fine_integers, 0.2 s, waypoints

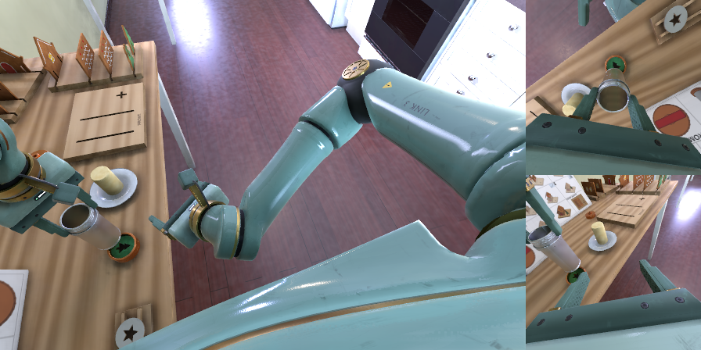R 385 62 117, 72 47 -51, 56 -83 2, 90. L 397 226 160, 0 1 -100, -62 78 0, 53. Base. Camera 103 -25 589, 49 -20 -85, -37 -93 0
38469,6184,11728,-24032,-7443,-13775,9001,39723,22618,16011,-10352,29614,88,5294,0,0,0

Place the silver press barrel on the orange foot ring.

34739,13222,8578,-19449,-11362,-12867,9001,39783,22554,16049,-10406,29643,162,4419,10,5,-11
